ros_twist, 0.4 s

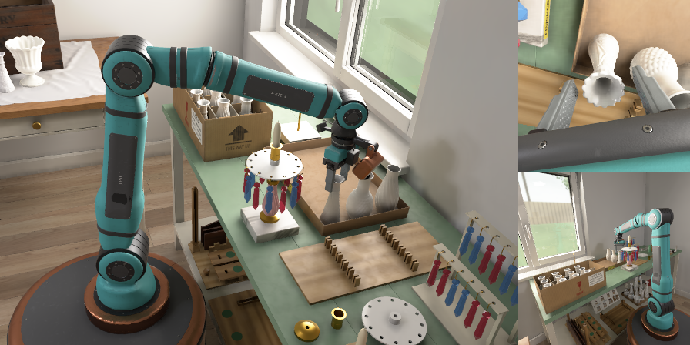R 595 -279 147, 0 0 -100, 94 34 0, 66. Base. Camera -269 -1169 962, 47 69 -55, 85 -53 6

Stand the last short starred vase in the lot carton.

twist: {linear: {x: 0.001, y: 0.000, z: 0.000}, angular: {x: -0.01, y: 0.00, z: 0.00}}
gripper: {position: 0.026}
cmd_vel: {linear: {x: 0.000, y: 0.000}, angular: {z: 0.000}}
